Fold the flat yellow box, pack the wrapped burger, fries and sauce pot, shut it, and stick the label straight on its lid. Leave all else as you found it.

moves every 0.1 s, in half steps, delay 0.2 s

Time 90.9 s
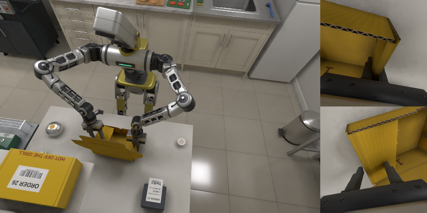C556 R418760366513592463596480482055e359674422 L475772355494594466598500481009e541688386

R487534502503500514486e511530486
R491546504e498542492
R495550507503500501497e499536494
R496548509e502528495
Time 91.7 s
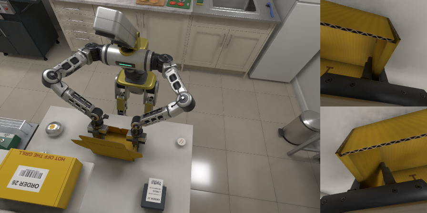C556 R417772367493594466598500481037e367682415 L475772355493594466598500481009e541688386

R481504503501500502490
R483504502502500504490
R487504502502500504490
R492506502500500504491
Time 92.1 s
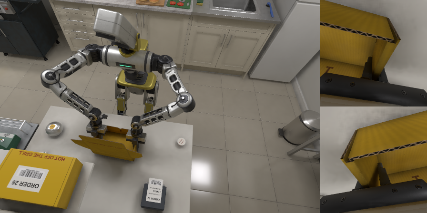C556 R415774368496594466598498481021e364684417 L474772355493594466598500481009e541689386

R494506501500500504493
R496506502502500504494
R498506501501500502495
R498506501502500499495
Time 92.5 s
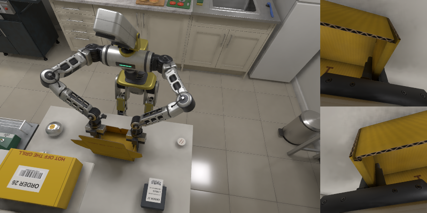C556 R413774368494594466598499481010e363684417 L474772355493594466598500481009e541689386

hold
hold
R497502504499500516509
R494500505497500530510
R490496503495500538506
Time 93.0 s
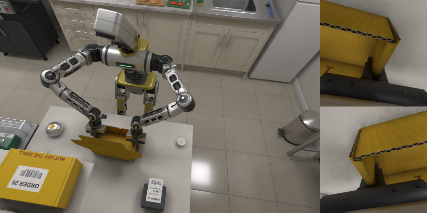C556 R413774368493594466598501481009e364684417 L474772355493594466598500481009e541689386

R491492500494498537504
R491500500496498524500e530504485
R496510500e514514493
R498518501
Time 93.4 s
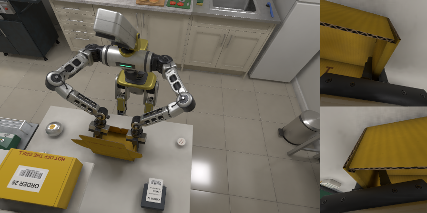C556 R412773369471588463596524482025e372683412 L474772355493594466598500481009e542689387

R498528501
R498536501
R496542502e506536495
R496540502502500504510e506534495
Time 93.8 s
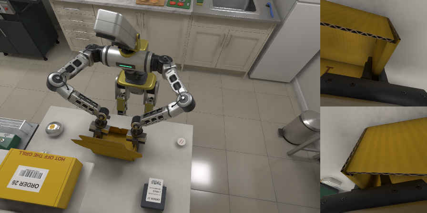C556 R412774369471588462595524482026e373685412 L475772355493594466598500481009e542689387

Re506528495
hold
R497532499
R497518499497502504491
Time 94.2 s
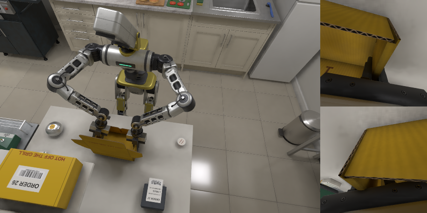C556 R412775369471588464595524483036e372687412 L475772355493594466598500481009e541688386

R497506499
R498504496
hold
hold
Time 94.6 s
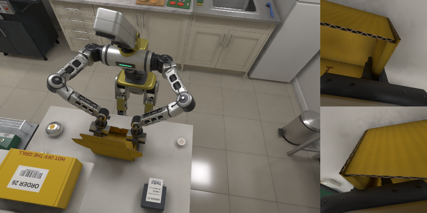C556 R412775369470589465595525483028e372687412 L475772355493594466598500481009e541688386

R497506499
hold
hold
R497506499498500501503 L501502497500500500521
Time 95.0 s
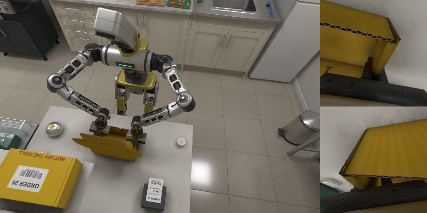C556 R412775369470588464595525482028e372687412 L475772355493594466598500481009e541688387

hold
hold
hold
R502478504498500492500 L500474509
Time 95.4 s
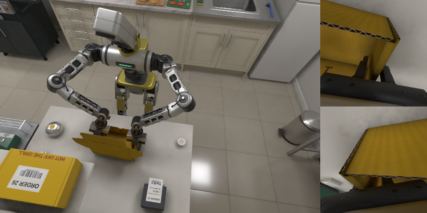C556 R412775369470588464595525482031e372687412 L475773355493594466598500481030e541688386

R508428512502502477500e455450531 L503424523
R504392521504502467504 L512392530500506500503
R488390526505504464500 L531392527502514499500e558442536
R453424528505508473516 L557408516502528499509
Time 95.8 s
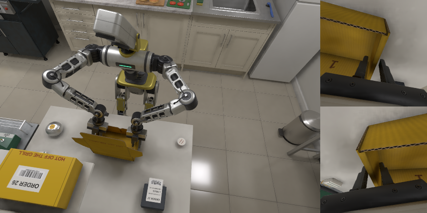C556 R412768370477591464597518482031e368682415 L475765357493594466598500481030e544685388

R410472529505510487500 L586432506502544499500
R384502531504512496515 L605446499500554500508
R376508533504512500500 L608446498500558500500
R376508533504512500515e443518597 L582460499500544500500
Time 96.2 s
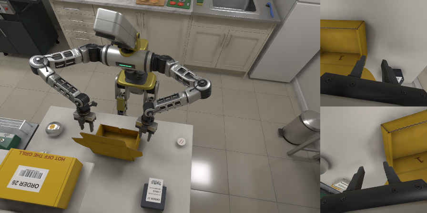C556 R398751378493595468597499476063e349675433 L491743361485594470590500456050e562676400

R376510533506514499500e454514596 L538482501500520500500
R376510533506514499515e465524591
R376510533504512500500e471536590
R376508533504512500515
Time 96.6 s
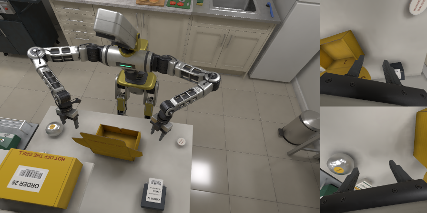C556 R371753385491596473594499466093e337679454 L505736360477594474576500434050e577680415

R376508533504514500500
R405508525502510499500
R457504512
R492500502501502502500
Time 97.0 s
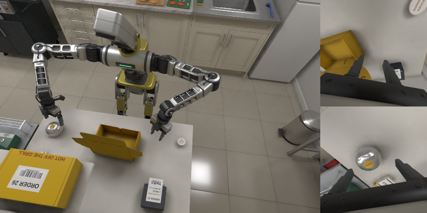C556 R344755393489597476590499457110e332686473 L505736360477594474576500435050e577680415

hold
hold
hold
R496536488
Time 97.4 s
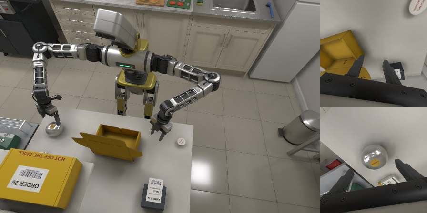C556 R341755394489597477590500456110e332687476 L505736360477594474576500435050e577680415

R493570477
R493578477
R493566481
R495556485
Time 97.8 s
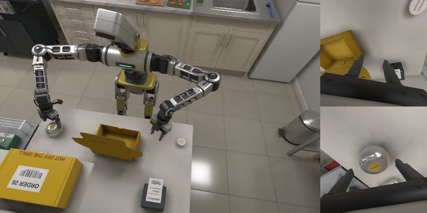C556 R340765391489597477590500456110e332688471 L505736360478594474576500435050e577680415

R496546488
R497526495
hold
hold
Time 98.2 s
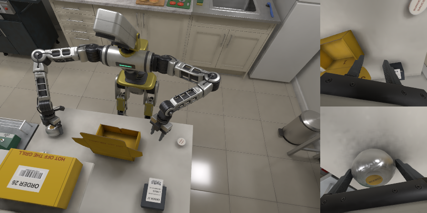C556 R339777388489597477590500456110e333690464 L505736360478594474576500435050e577680415

R500500500500500500497
hold
hold
R500500500500500500497
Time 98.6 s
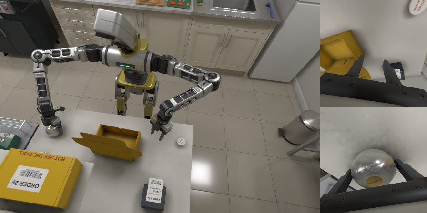C556 R339777388489597477590500456107e333690463 L505736360477594474576500435050e577680415

hold
R500500500500500500497
hold
R500500500500500500497
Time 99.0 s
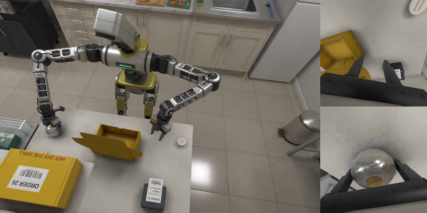C556 R339777388489597477590500456101e333690463 L505736360477594474576500435050e577680415

hold
R500500500500500500497
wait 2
R500500500500500500497
hold
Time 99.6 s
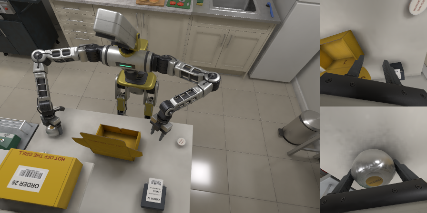C556 R339777388489597477590500456097e333690463 L505736360477594474576500435050e577680415

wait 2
R503472501
R508440498
R523416493
R538406492
R555412490500498500500
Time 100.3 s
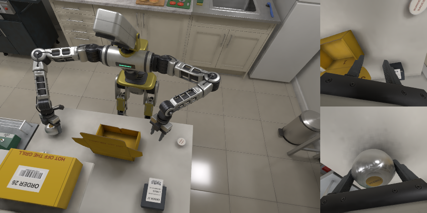C556 R339773388489597477590500456097e333689465 L505736360478594474576500435050e577680415

R572430489500496500500
R589458485500494500500
R600482481500492500500e515476445
R605492482500490500500
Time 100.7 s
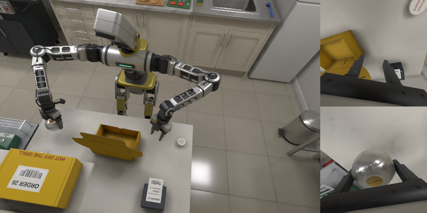C556 R351753385489597476591500458097e333685465 L505736360478594474576500435050e577680415

R605492482500490500500
R605494482500492500500
R605494482499492498500
R606492483499490498500e543484429
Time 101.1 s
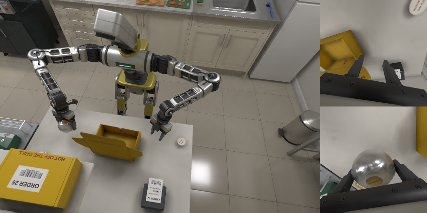C556 R371750382490597476593500463097e338681451 L505736360478594474576500435050e577680415

R606492483500490500500e551480428
R605492482500490500500e561488425
R605494482500492500500e564492430
R605494482499492498500e570496434
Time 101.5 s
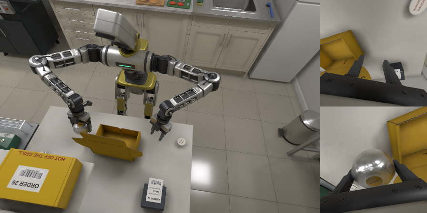C556 R397749377492597475596500470097e347678434 L505736360478594474576500435050e577680415

R605492482499490498500e574496441
R606492483500490500500e578496446
R598494485500492500500e573500455
R558494491499494498500e546498475
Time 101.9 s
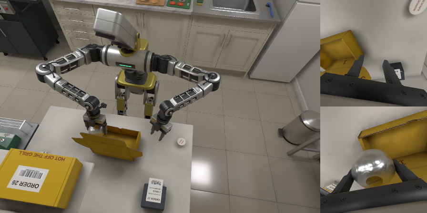C556 R421747372494597475597500477097e363677419 L505736360478594474576500435050e577680415

R517496498 L500500500
hold
hold
R497536490
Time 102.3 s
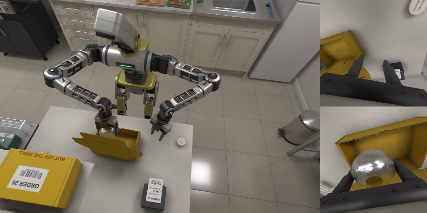C556 R435747370495597475598500481097e373676413 L505736360477594474576500435050e577680415

R495572480
R496586478
R496582479
R496572482e515540490
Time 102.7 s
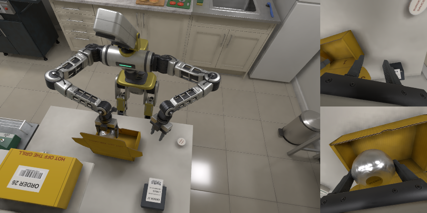C556 R434755368495597475598500481097e374681412 L505736360477594474576500435050e577680415

R495562485e516530492
R498546487
R500532491500502500514
R498514496
